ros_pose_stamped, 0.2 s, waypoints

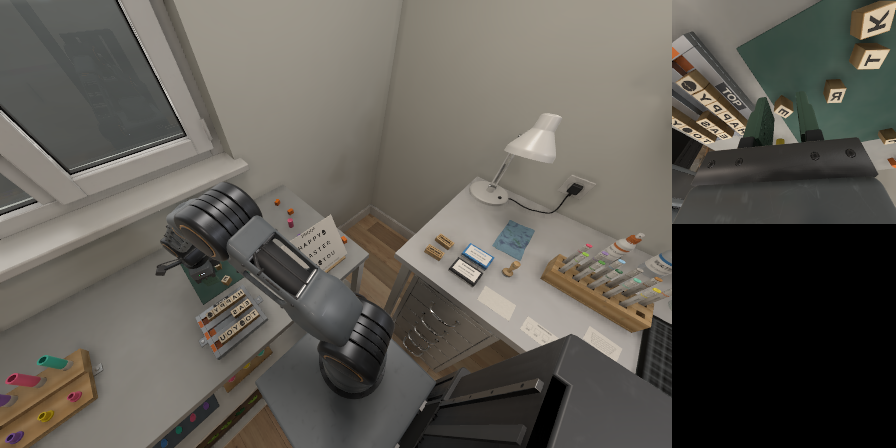R 545 157 65, -1 0 -100, 97 -23 -1, 30. Base. Camera -3 113 742, 48 -45 -75, -69 -73 0
pose: {position: {x: 0.5448, y: 0.1570, z: 0.0647}, orientation: {x: -0.784, y: -0.621, z: 0.004, w: 0.003}}
gripper: {position: 0.0301}
base: {forward: 0.0000, left: 0.0000, turn_left: 0.000}

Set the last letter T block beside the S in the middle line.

pose: {position: {x: 0.5979, y: 0.1536, z: 0.0586}, orientation: {x: -0.810, y: -0.586, z: 0.000, w: 0.004}}
base: {forward: 0.0001, left: 0.0000, turn_left: 0.000}
